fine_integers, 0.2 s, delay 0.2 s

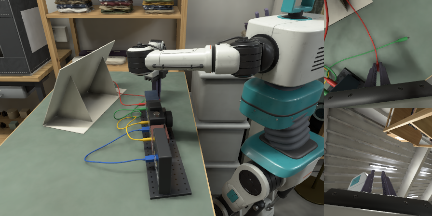R 285 -131 406, 16 36 92, 62 69 -38, 26. L 501 259 12, 0 0 -100, 41 -91 0, 11. Base. Camera -362 783 549, 73 -47 -51, -54 -84 1
28472,-13149,40609,-4107,242,-6952,2591,50065,25912,1205,-30696,-6661,-63,1066,0,0,0

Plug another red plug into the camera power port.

28471,-13146,40611,-4107,241,-6952,2591,50172,26081,4205,-30695,-6657,-69,0,1,1,0
